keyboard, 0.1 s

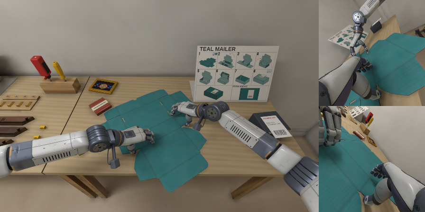R 102 627 479, -19 97 16, -74 -25 63, 71, tips 13 3 124, 21 90 126, 4 89 125, -12 90 122, -27 91 108. L -71 627 328, 21 97 12, -86 24 -45, 72, tips 15 -2 124, 21 -89 126, 4 -90 125, -12 -90 122, -28 -91 108. Base. Head 0 48. Camera 652, 0 74 67, 100 0 0

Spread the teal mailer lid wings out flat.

R> a4 s1 x1 L> d3 w2 x3
